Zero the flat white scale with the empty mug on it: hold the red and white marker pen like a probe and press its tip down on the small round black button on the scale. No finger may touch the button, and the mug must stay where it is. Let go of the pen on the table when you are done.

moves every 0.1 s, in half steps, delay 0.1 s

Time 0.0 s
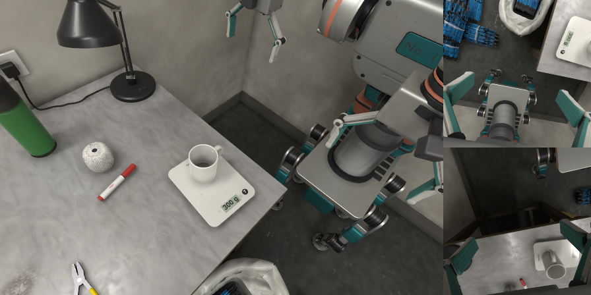C553 R528598410500600500571500429144e546523492 L573590308500600500429500571144e646530266

hold
R500508500 L500508500
R498522498502500498500e490524495 L498526498502500498500e498502500
R498544498e482554495 L496548498e494514496
R496562498502500496500e468590498 L496568496502500496500e491526489
R496574498e446632507 L496578496e487536483
R498564498e442640507 L498566498e489534483
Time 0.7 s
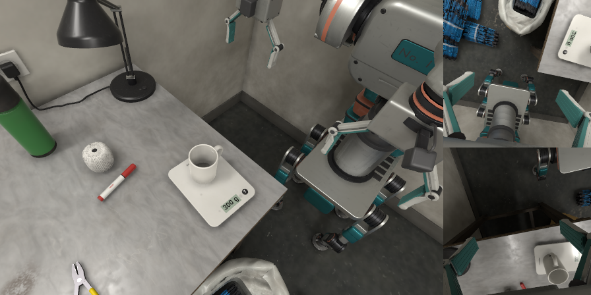C553 R528605410501600501570500429144e542535492 L572598307501600501429500571144e644534265

R500558498e446636505 L500556502e489534483
R498556496502502498500e456614496 L500548500e491532483
R496568494506502494500e457592482 L502546500e491530483
R494568494510502493500e463568474 L502534502500500502500e497522488
R496550496508500492500e477546477 L504514504498500504500e502508494
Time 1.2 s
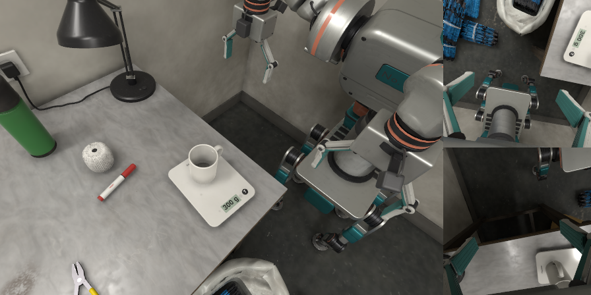C553 R528616409503600501570499429144e534555492 L572609307502600501430500571144e643539262

R498526498
hold
L502498502
hold
hold
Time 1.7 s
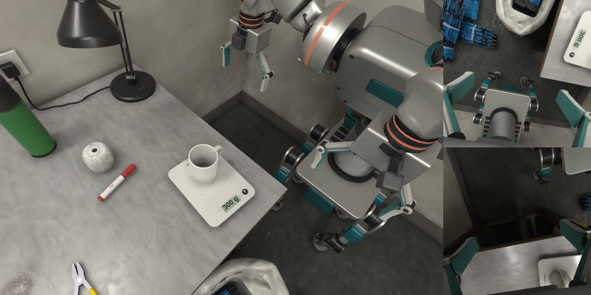C553 R527622409506600505570500429144e531561489 L573610308499600500430500571144e643540261

hold
R487516513502508500460 L500500500
R472534526502518500460
R450558535502540500460
R432572538502564498460
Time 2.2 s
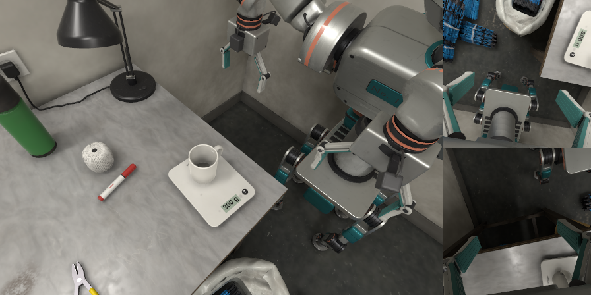C553 R525625411506600505566500425114e533562491 L573610308500600500430500571144e643540261

R422572526502586496460
R419564509504600496460
R423552488502608496480e463546490
R427540472502612496500e453556483
R434528456500614494500e447568481
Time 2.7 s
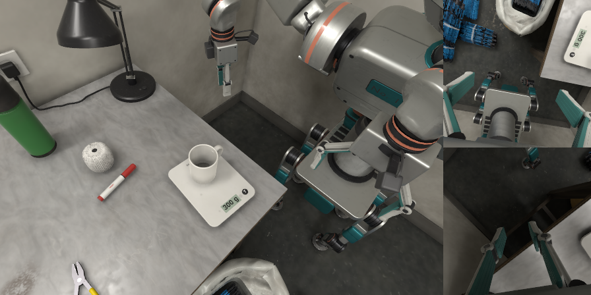C553 R510637413512599501511500401044e529569491 L573610308500600500430500571144e643540261

R437520446500614494500
R438512434498614494500
R438508428496614496500
R436504420496614496500
R435500414494612498500
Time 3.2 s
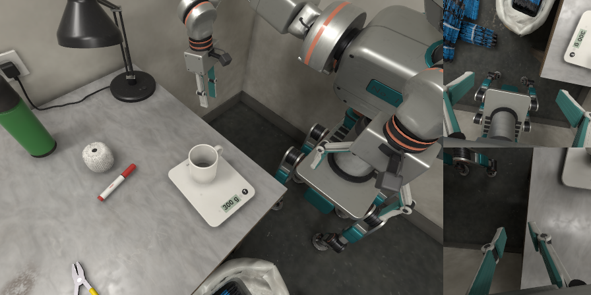C553 R497641402513599491438501421044e518586485 L573610308500600500430500571144e643540261

R433498406494612498500e434648420
R432496398494612498500
R428492390494612498500
R425490382494610500500
R417488375494604502500e443544375
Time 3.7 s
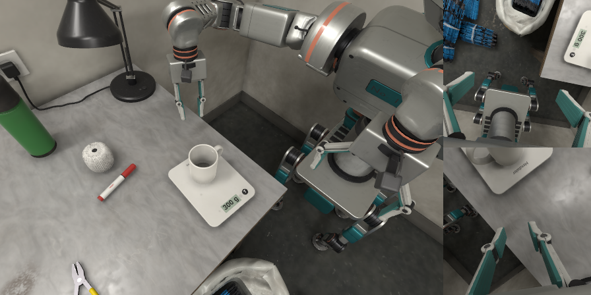C553 R484640383504598480401501486044e506611466 L573610308500600500430500571144e643540261

R411490369494598504500e445510375
R403490364496588504500e449480375
R395494364496574504500e455462373
R387496367496552506500e461452372
R379504373498530506500e471452368
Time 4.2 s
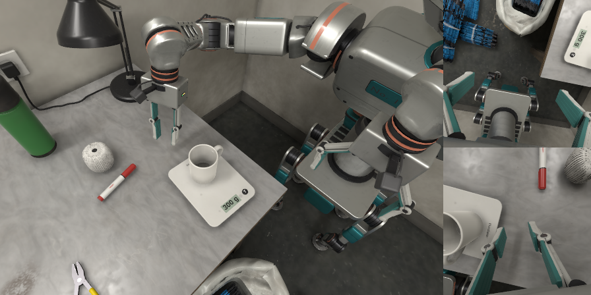C553 R468639359492597479409502542044e497611445 L573610308500600500430500571144e643540261

R371514381e480458365
R366522390e490464359
R373526411e497466370
R386528431e505470384
R408528455e509478408
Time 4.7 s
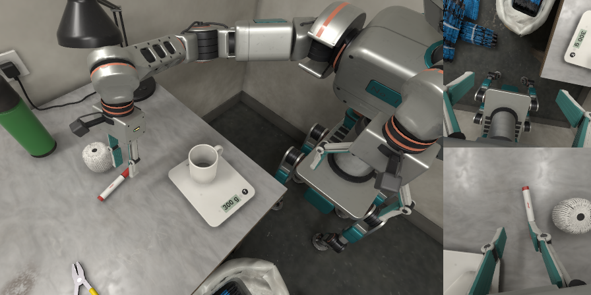C553 R444641335489597480416502554044e493602417 L572610308500600500430500571144e643540261

R431524472
R457516488
hold
R488506499
hold
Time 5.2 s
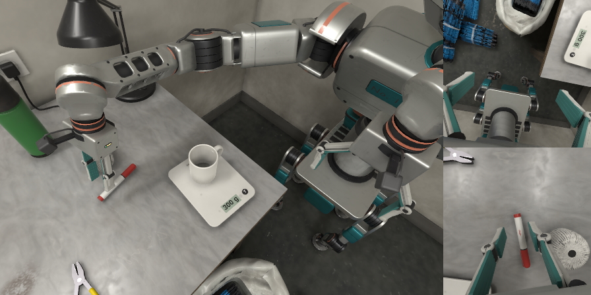C553 R432645329488597480415501553044e495598403 L573610308500600500430500571144e643540261

hold
hold
R500520500
R502542498
R500564496
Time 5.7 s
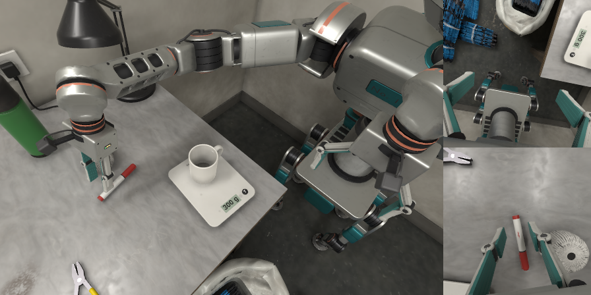C553 R431647329487597479415500553044e495599403 L573610308500600500430500571144e643540261

R498572496
R498562496
R498546498
R500526498
hold
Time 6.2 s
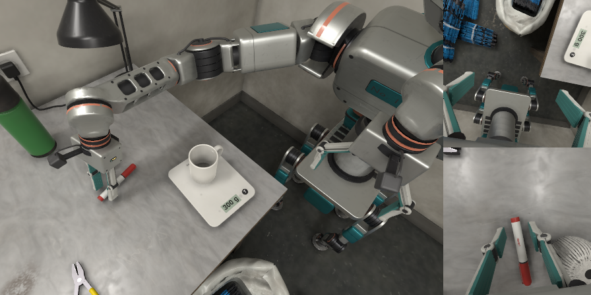C553 R431659328487597479415500553044e496605403 L573610308500600500430500571144e643540261

hold
hold
hold
R500500500500500500460
R500500500500500500460
R500500500500500500460
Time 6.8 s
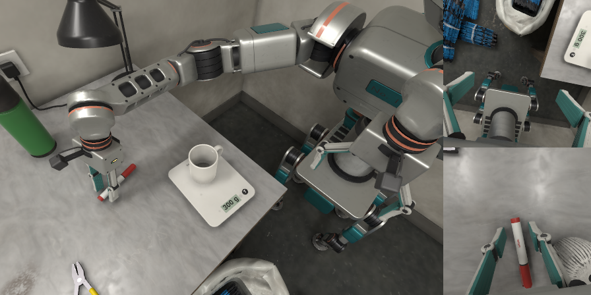C553 R431659328487597479415500553042e496606403 L573610308500600500430500571144e643540261

R500500500500500500467
hold
hold
R502498498
R513486489500498500500
R529468476500494502500
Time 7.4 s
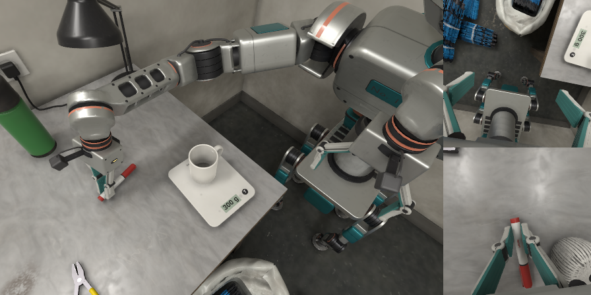C553 R431659328487597479415500553016e496606403 L573610308500600500430500571144e643540261

R554444457496484504500
R575424442492476506500
R594410433484466507500
R606402430473458509500e494504540
R612400430463454512500
